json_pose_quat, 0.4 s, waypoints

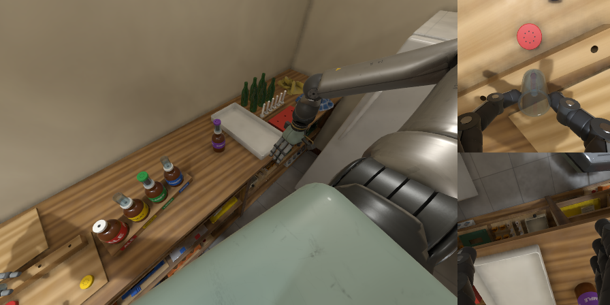R 361 -502 1097, 0 -1 -100, 0 100 -1, 126, tips 0 -75 145, 23 74 147, 0 74 147, -23 74 147. L 499 666 984, 0 0 -100, 33 95 0, 29, tips 0 25 145, 23 -97 134, 0 -22 146, -23 -97 134. Base. Camera 119 -38 1660, 52 -32 -79, -52 -85 0
{"right": {"position": [0.361, -0.502, 1.097], "rotation": [0.001, 0.000, -1.000, 0.006], "gripper": 0.126, "thumb": [0.000, -0.075, 0.145], "index": [0.023, 0.074, 0.147], "middle": [0.000, 0.074, 0.147], "ring": [-0.023, 0.074, 0.147]}, "left": {"position": [0.499, 0.666, 0.984], "rotation": [0.001, -0.166, -0.986, 0.001], "gripper": 0.029, "thumb": [0.000, 0.025, 0.145], "index": [0.023, -0.097, 0.134], "middle": [0.000, -0.022, 0.146], "ring": [-0.023, -0.097, 0.134]}, "base": [0.000, 0.000, 0.000]}

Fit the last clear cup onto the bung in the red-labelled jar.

{"right": {"position": [0.360, -0.502, 1.097]}, "left": {"position": [0.498, 0.653, 1.028], "gripper": 0.014, "thumb": [0.000, 0.014, 0.142], "index": [0.023, -0.089, 0.140], "middle": [0.000, -0.007, 0.141], "ring": [-0.023, -0.088, 0.140]}}
